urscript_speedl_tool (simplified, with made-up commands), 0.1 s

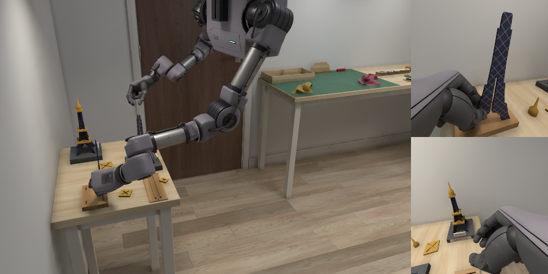R -320 508 1504, -8 77 -64, -99 0 12, 19, tips 15 30 124, 22 63 126, 5 64 126, -11 40 66, -27 38 59. L -361 638 1015, -31 75 59, 94 16 30, 0, tips 15 -41 124, 21 -53 126, 5 -52 124, -11 -40 58, -27 -38 54. Base. Camera 700, 0 41 91, 100 1 0

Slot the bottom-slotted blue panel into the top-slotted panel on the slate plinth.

right: speedl(in_tool([0.000, 0.000, 0.000, 0.00, 0.00, 0.00]), a=5)
right: rq_move(205)
right: set_thumb([0.000, 0.000, 0.000])
right: set_index([0.000, 0.000, 0.000])
right: set_middle([0.000, 0.000, 0.000])
right: set_ring([0.000, 0.000, 0.000])
right: set_little([0.000, 0.000, 0.000])
left: speedl(in_tool([0.032, -0.012, -0.038, 0.00, 0.00, 0.00]), a=5)
left: rq_move(255)
left: set_thumb([0.000, 0.000, 0.000])
left: set_index([0.000, 0.000, 0.000])
left: set_middle([0.000, 0.000, 0.000])
left: set_ring([0.000, 0.000, 0.000])
left: set_little([0.000, 0.000, 0.000])
set_base([0.000, 0.000, 0.00])
